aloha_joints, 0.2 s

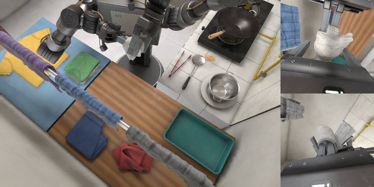R joints 92 12 -38 125 -65 -30 84, 435 94 1211, 39 92 0, -70 30 -65, 4. L joints 156 31 -93 117 -72 22 -105, 445 120 1200, 65 -27 -71, -65 28 -70, 110. Torso joints 546. Base. Camera 841 224 1751, -37 -9 -93, -22 98 -1
[2.717, 0.536, -1.624, 2.041, -1.253, 0.388, -1.829, 1.00, 1.611, 0.203, -0.655, 2.181, -1.134, -0.521, 1.468, 0.04, 0.546, 0.000, 0.000, 0.000]

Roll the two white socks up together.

[2.708, 0.534, -1.626, 2.043, -1.249, 0.374, -1.827, 1.00, 1.612, 0.202, -0.655, 2.182, -1.134, -0.521, 1.467, 0.00, 0.546, 0.000, 0.000, 0.000]
